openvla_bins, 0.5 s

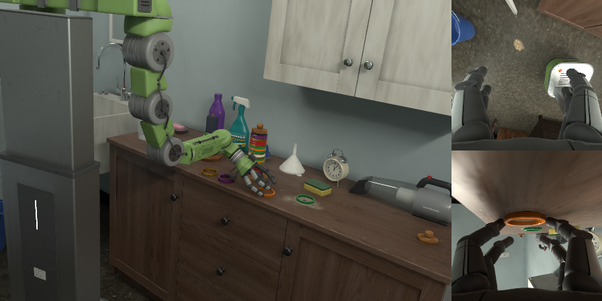R 161 140 1606, 71 70 -10, 39 -27 88, 64, tips 18 -43 146, 18 38 147, -18 31 147, -18 -33 147. L -777 -60 1844, -9 95 31, 92 20 -34, 126, tips 18 74 147, 18 -74 147, -18 -74 147, -18 74 147. Base. Camera 646, 9 -95 -31

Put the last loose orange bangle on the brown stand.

146 70 112 128 119 125 101 128 128 128 128 128 128 128 128 128 128 128 128 128 128 128 128 128 128 255 128 128 128 128 128 128 128 128 128 128 128 128 128 128 128
